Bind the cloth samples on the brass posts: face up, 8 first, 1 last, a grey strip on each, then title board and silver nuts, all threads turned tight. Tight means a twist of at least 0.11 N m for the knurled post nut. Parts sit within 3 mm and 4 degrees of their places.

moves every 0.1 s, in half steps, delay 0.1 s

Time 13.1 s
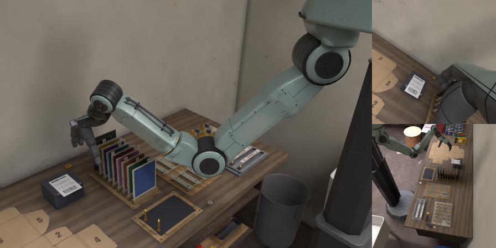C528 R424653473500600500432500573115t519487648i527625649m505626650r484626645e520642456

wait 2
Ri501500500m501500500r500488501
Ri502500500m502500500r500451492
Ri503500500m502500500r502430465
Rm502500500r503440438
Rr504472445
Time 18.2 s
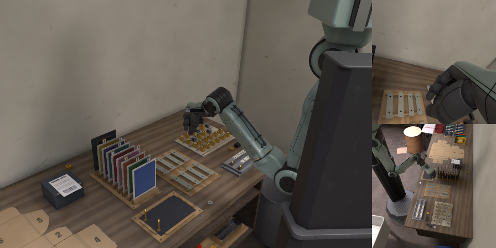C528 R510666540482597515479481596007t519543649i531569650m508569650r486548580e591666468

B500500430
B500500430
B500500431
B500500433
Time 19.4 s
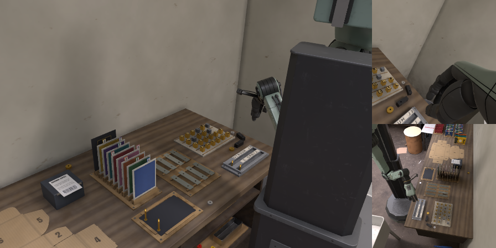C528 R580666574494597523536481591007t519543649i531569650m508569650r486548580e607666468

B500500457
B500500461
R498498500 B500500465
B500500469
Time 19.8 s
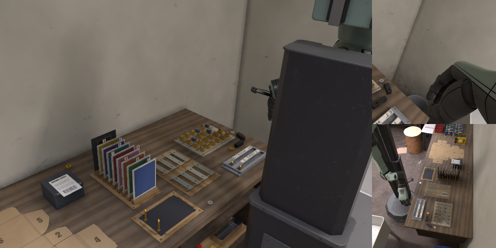C528 R598666576497597523548481586007t519543649i531569650m508569650r486548580e610666467

B500500474
B500500478
B500500483
R498500500 B500500488
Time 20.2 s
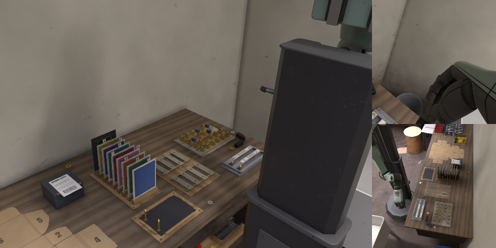C528 R609666575499597523555481581007t519543649i531569650m508569650r486548580e612666467

B500500493
B501500497
B508500500
B521500501
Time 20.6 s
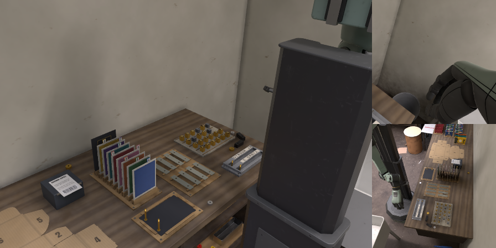C528 R612666575500597523557481580007t519543649i531569650m508569650r486548580e613666466

B534500501
B544500500
B550500500
B551500500
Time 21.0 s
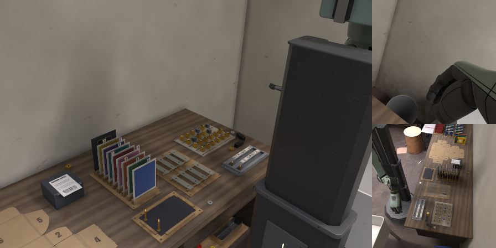C528 R622666584500597524557481580007t519543649i531569650m508569650r486548580e622666476

B548500500
B542500500
B532500500
B519500500
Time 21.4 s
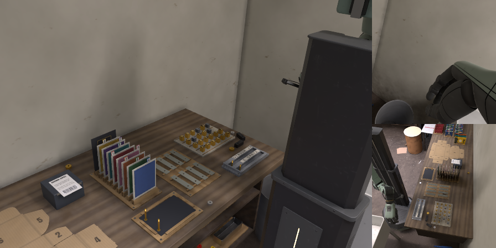C528 R636666598500597523557481580007t519543649i531569650m508569650r486548580e637666490

B506500501
B499500504
B499500509
B500500515
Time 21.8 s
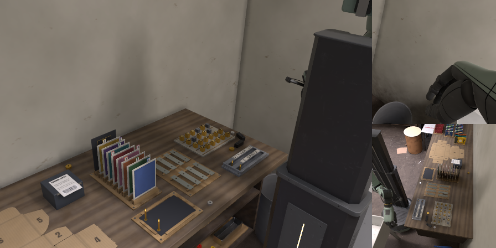C528 R640666603499597523557481580007t519543649i531569650m508569650r486548580e640666494

B500500520
B500500525
R498500500500498500500 B500500530
B500500534
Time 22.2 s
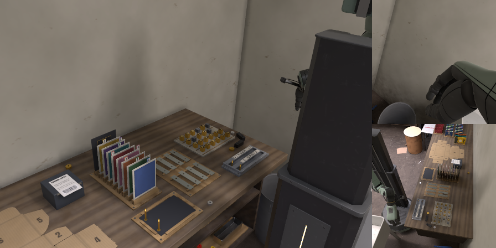C528 R632666603498597523552481583007t519543649i531569650m508569650r486548580e639666494

B500500539
B500500543
B500500547
B500500551
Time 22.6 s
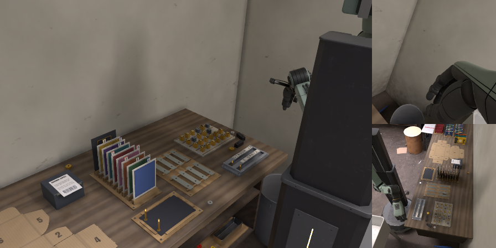C528 R616666602495597523541481589007t519543649i531569650m508569650r486548580e636666495

R498500500 B500500554
B500500557
R498500500 B500500560
B500500563
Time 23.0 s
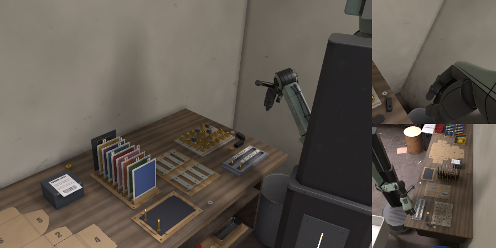C528 R595666599492597522526481595007t519543649i531569650m508569650r486548580e632666496

B500500565
B500500567
B500500568
B500500569
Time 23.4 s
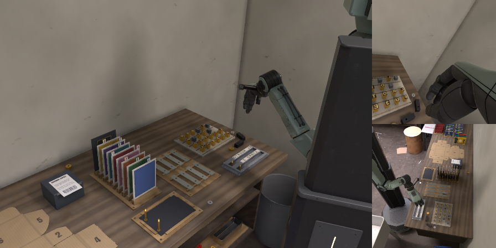C528 R570666590488597520507481598007t519543649i531569650m508569650r486548580e626666497

B500500569
B500500570
B500500570
B500500569
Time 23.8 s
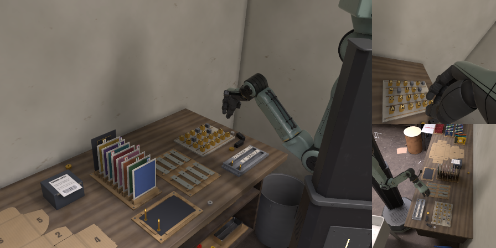C528 R546666575484597517486481597007t519543649i531569650m508569650r486548580e621666496

B500500568
B500500567
B500500565
B500500562
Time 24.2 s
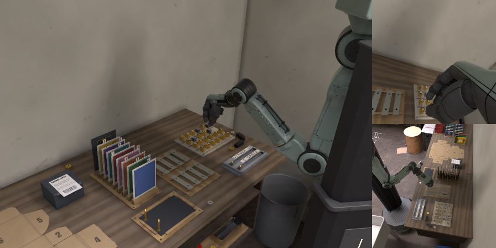C528 R526666555481597513466481592007t519543649i531569650m508569650r486548580e616666494

B500500559
B500500557
B500500554
B500500551
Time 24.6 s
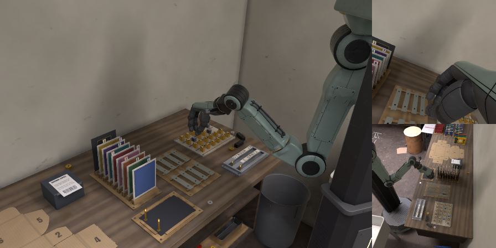C528 R512666535478597509450481584007t519543649i531569650m508569650r486548580e612666491

R502500500 B500500547
B500500542
B500500538
B500500533
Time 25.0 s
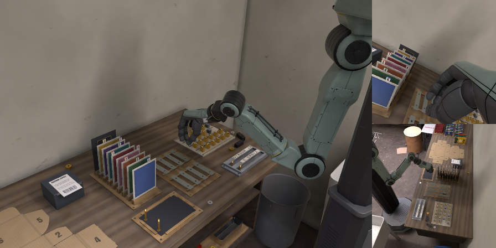C528 R504666517477597506438481576007t519543649i531569650m508569650r486548580e609666488

B500500529
R500500502 B500500524
B500500519
B500500513
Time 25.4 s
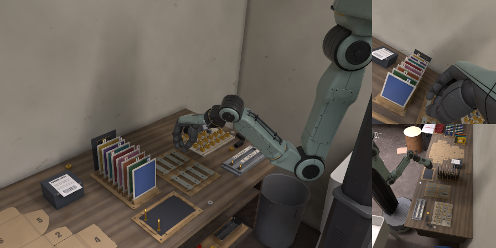C528 R500666506477597504432481570007t519543649i531569650m508569650r486548580e607666487

B500500508
hold
hold
hold
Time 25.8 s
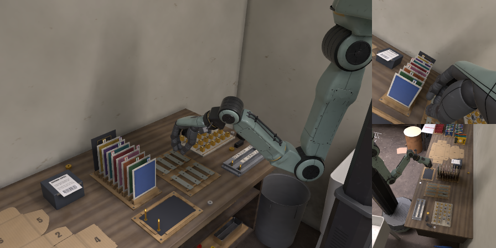C528 R499666502477597503429481568007t519543649i531569650m508569650r486548580e607666486

R500498500
Re492510499
Re484520498
Re480526500
Re478526499
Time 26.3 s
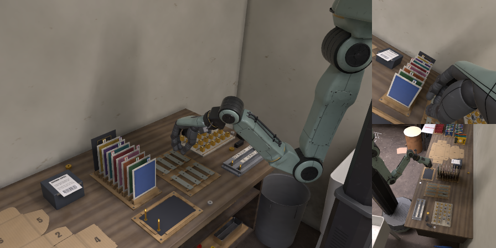C528 R499666502477597503429481568007t519543649i531569650m508569650r486548580e605668486

R500500500e478524499
Re484518498
hold
hold
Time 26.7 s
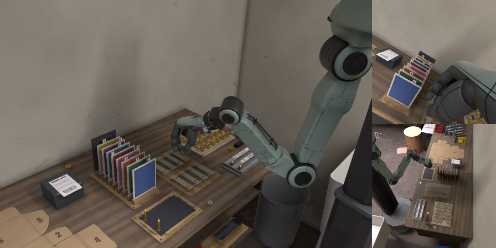C528 R499666502477597503429481568007t519543649i531569650m508569650r486548580e601674486

hold
hold
R485502504
R465504510
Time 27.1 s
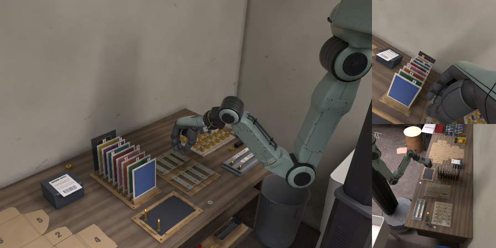C528 R499666502477597503429481568007t519543649i531569650m508569650r486548580e601674486

R440508517502498500500
R419510522502496500500
R408512527
R406512529500498500500
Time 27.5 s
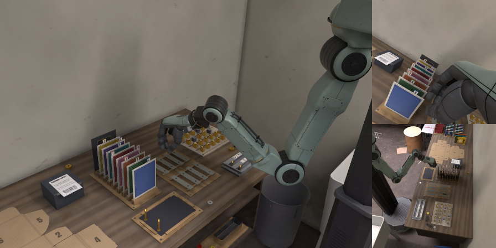C528 R484668507477597504428481567007t519543649i531569650m508569650r486548580e592672487

R406510529
R406510529500498502500
R404510527
R408512527500498502500
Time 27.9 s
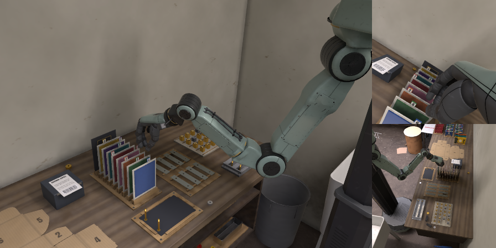C528 R464670513478598503427482566007t519543649i531569650m508569650r486548580e576667489

R423514523
R443518517
R469516508500500504500
R490512503
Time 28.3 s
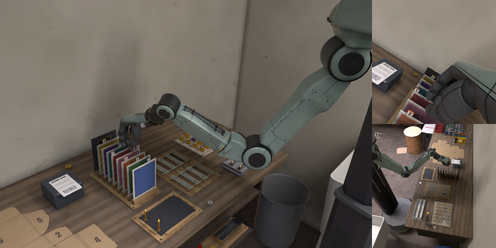C528 R448674518478598502426482565007t519543649i531569650m508569650r486548580e564660492

R500506500
hold
hold
hold
R500512502
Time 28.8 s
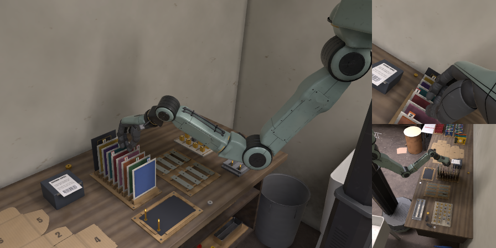C528 R448675518477597502427481565007t519543649i531569650m508569650r486548580e565660492

R502524504
R503534506
R501536506
R502532504
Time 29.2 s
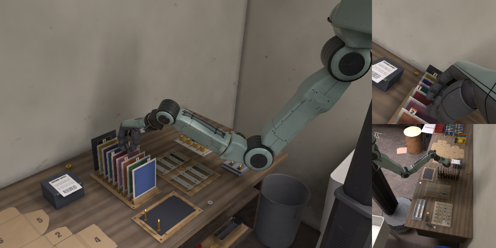C528 R448680519477597502427481565007t519543649i531569650m508569650r486548580e566661492

R502526502
R502520500
R500512500
R500508500
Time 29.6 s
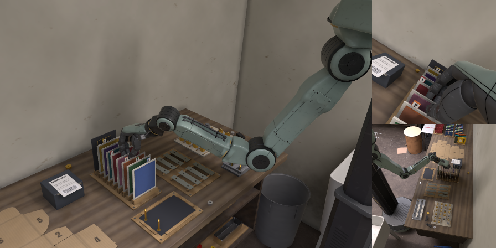C528 R448686519476597502427481565006t519544649i531569650m508569650r486548580e568662492

hold
Rt500498500
hold
Rt501499500
Rt500503501i500496500m500496500
Ri500495500m500495500
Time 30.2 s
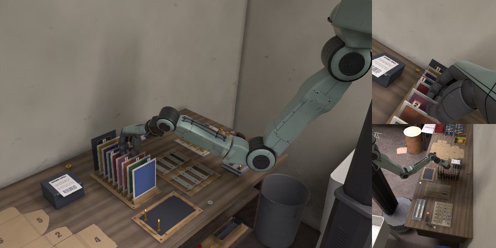C528 R448686519476597502427481565005t519545648i531569650m508569650r486548580e568662492

Rt500498501i500497500m500494500
Rt501504498i499498499m500498498r500500499
Rt501513495i498496498m500496497r500500497
Rt502520493i498493497m499494496r500500496
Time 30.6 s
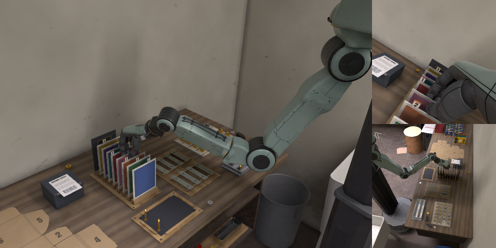C528 R448686519476597502427481565002t519545649i531567650m508565651r486548580e568662492

R500496500498500496500t502518493i498492497m499492496
R500486502495500491500i499491497m499491496r500500497
R498462504491500489500r500500497
R496434503488500486500t502517494r500500497
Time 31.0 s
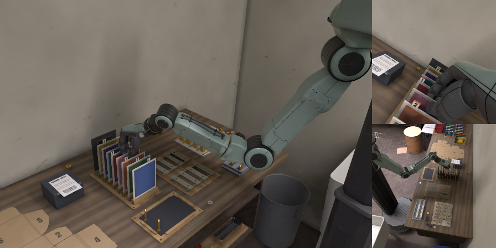C528 R448685519481598499426486566000t519547648i531567650m508566650r486549575e566661493

R496410502489500489500r500501497
R500396500r500501497
R500390500
R500388500t502518493r500501497
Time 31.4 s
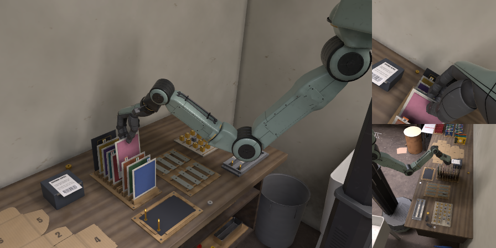C528 R448665519486599493425494566000t519547648i531566650m508566650r486549571e556655495

R500388500
R502394500498500500500
R506414499492504503500r500501498
R514444500483508506500
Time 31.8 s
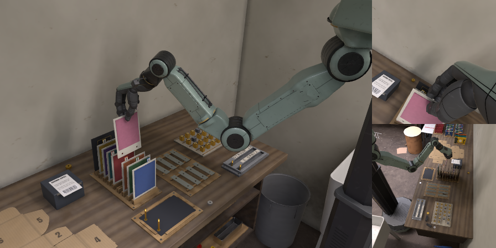C528 R448641519486599492426494567000t519547648i531566650m508566650r486550569e546646497

R522472499475510507500
R529490497469512510500
R531500498466512512500
R531504496466514512500
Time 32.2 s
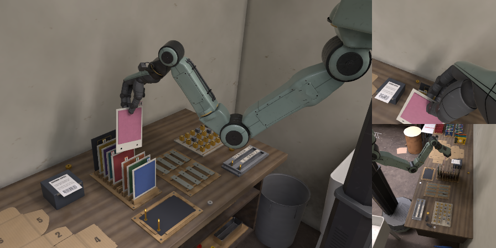C528 R453636518477594475432503573000t519547648i531566650m508566650r486551567e546645501

R531506496466516512500
R531508494467516510500
R533512494469516510500
R533516494469516510500
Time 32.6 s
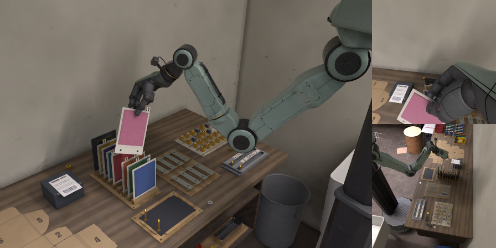C528 R458636516466584458439514578000t519547648i531566650m508566650r486551567e554651504

R533520494469518510500
R533526492469520508500
R533536492467520506500
R533542492467520506500
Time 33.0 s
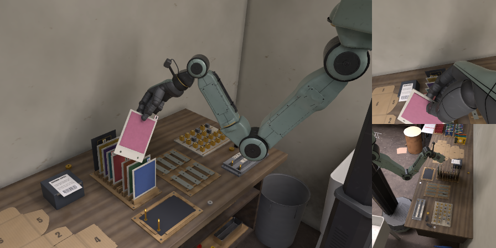C528 R466641513451567444450531581000t519547648i531566650m508566650r486551567e565659503

R535546490469522504500
R538548488469522504500
R538550488469522502500
R538552488470522498500
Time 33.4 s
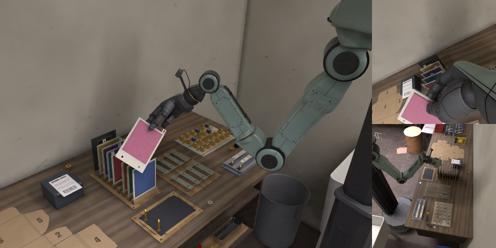C528 R472649511440553440460546580000t519547648i531566650m508566650r486551567e580667500

R538554488468520496500
R540554487468520496500
R540554487468520494500
R542554487469518492500
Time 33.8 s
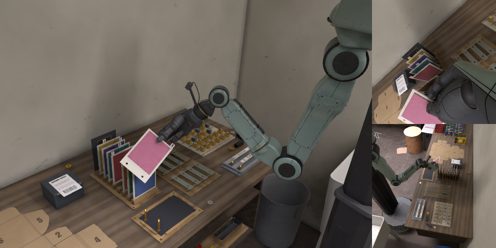C528 R481662508430538440475567570000t519547648i531566650m508566650r486551567e595672495

R542556487469516488500
R540558485467514486500
R540564485467512486500
R542570487467512486500
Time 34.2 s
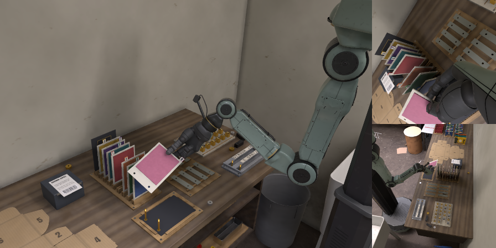C528 R490674505425529440489584554000t519547648i531566650m508566650r486551567e607674490

R542576487465508486500
R542580487465506486500
R540580489465504486500
R538578488465502486500
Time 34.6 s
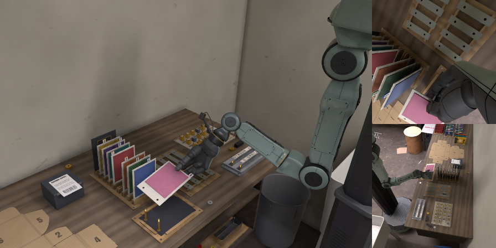C528 R499691501424520439501595530000t519547648i531566650m508566650r486551567e617675486

R531566490471500488500
R525548491479500491500
R515526496488500497500
hold
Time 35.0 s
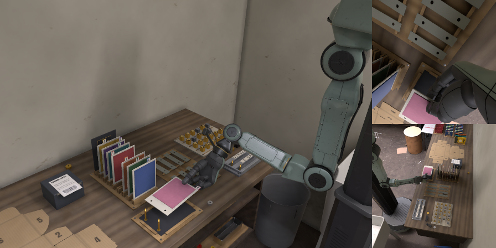C528 R505703499424513436508599510000t519547648i531566650m508566650r486551567e621675484

hold
R498500498
R491504491502502498500
R484508486502504498500
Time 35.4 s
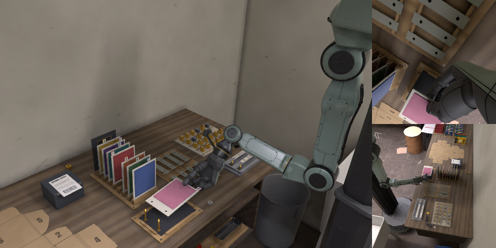C528 R505704499424513436508599510000t519547648i531566650m508566650r486551567e621675483

R480510483502504498500
R482510484504504498500
R489510489
R497510496
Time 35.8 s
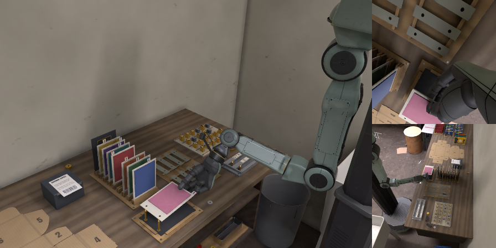C528 R501706495423516438510599512000t519547648i531566650m508566650r486551567e621675484

R500508498
R500506500
R500506500
R500506500
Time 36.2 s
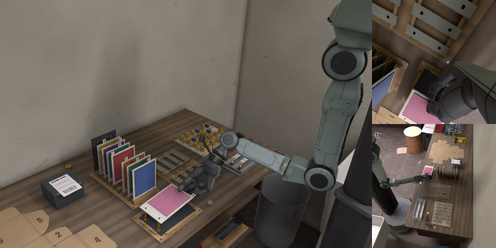C528 R501708495423516438510599512000t519547648i531566650m508566650r486551567e621675484

R500508500
R500510500
R500510500
R500510500
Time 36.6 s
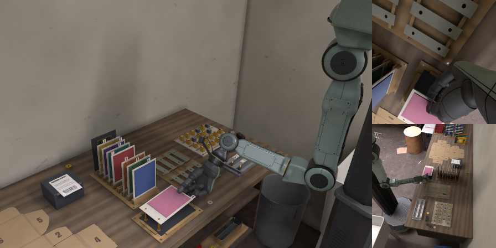C528 R501710495423515438510599512000t519547648i531566650m508566650r486551567e621675484

R500508500502500496500
R498504500505500495500
R498502498509500493500
R498502496511500489500
